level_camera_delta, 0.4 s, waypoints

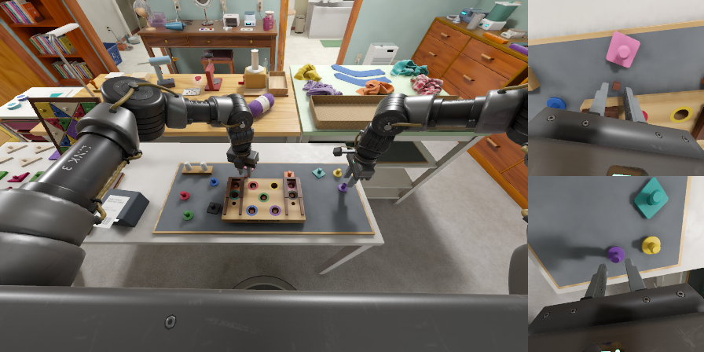R 324 547 392, 0 100 0, 1 0 100, 32. L -78 578 452, 0 100 0, 95 0 -32, 28. Base. Head 1 53. Camera 624, 0 80 60, 100 0 0

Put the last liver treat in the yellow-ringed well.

R500500500 L500514500500500500500 B500500500
